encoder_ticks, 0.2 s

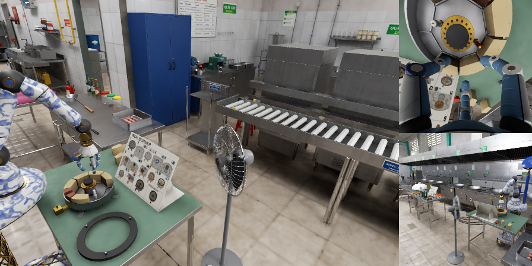R joints 18 19 -17 124 11 39 -112, 367 -195 153, 0 3 -100, 36 93 3, 64, tips 0 -40 146, 35 20 147, -34 20 147. Torso joints 592. Base. Camera -287 -1165 880, 81 40 -44, 45 -89 3
2253,2269,1850,3460,2177,2488,769,64,0,-40,146,35,20,147,-34,20,147,592,0,0,2048

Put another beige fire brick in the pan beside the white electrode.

2186,2316,1857,3385,2202,2516,925,63,0,-40,146,34,20,146,-34,20,147,592,0,0,2048
